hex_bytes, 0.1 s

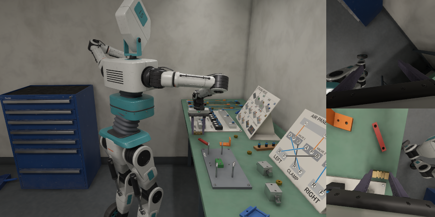R 223 588 1376, 0 100 -1, -100 0 5, 57. L -243 393 1804, 0 100 0, 58 0 81, 128. Base. Camera 602, 0 29 96, 100 2 0

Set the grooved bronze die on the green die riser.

802801783800800800A41800800800800800800000800800800
